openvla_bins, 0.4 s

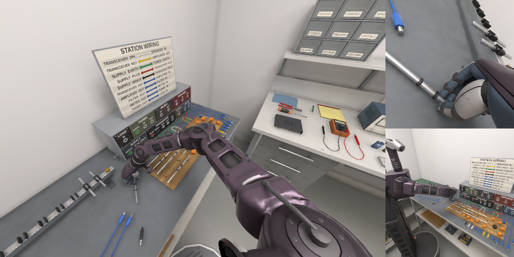R -278 248 609, 0 74 67, -91 28 -30, 5, tips 13 29 105, 20 46 105, 6 46 106, -8 34 54, -18 33 49. Base. Head -28 42. Camera 1455, 0 -74 -67

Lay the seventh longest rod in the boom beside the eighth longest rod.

128 96 99 128 128 128 0 129 129 128 128 126 128 127 127 128 128 128 127 128 128 126 128 128 128 128 128
